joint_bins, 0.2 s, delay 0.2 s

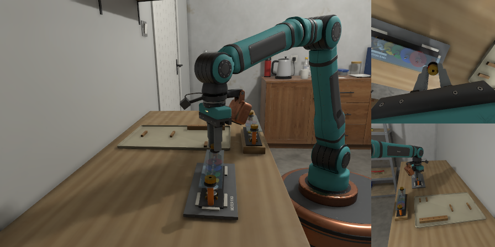R joints -29 15 89 0 76 -167, 711 359 886, 0 0 -100, 27 -96 0, 24. Camera 871 1058 1160, -10 -96 -27, -99 12 -5

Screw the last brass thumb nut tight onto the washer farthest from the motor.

128 128 128 128 128 213 0
